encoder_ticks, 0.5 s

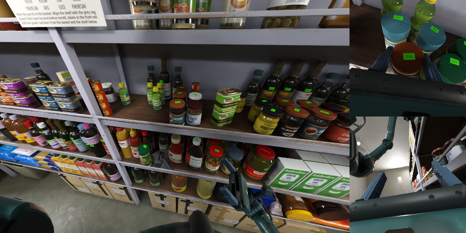R joints -1 24 -24 86 -14 81 -122, 358 -117 1046, 12 65 75, 99 -17 -1, 100. L joints 141 20 -81 57 79 -97 -140, 533 168 1601, 82 8 -57, 10 -99 0, 63. Torso joints 493. Base. Head 10 35. Camera 117 15 1438, 81 14 -57, 17 -98 0
2033,2319,1778,3030,1894,2973,664,100,3653,2272,1129,2699,2944,939,454,63,493,0,0,2048,2162,2447

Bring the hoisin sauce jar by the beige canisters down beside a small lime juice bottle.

2033,2319,1778,3031,1895,2972,664,100,3689,2403,1186,2909,3001,855,513,54,493,0,0,2048,2162,2447
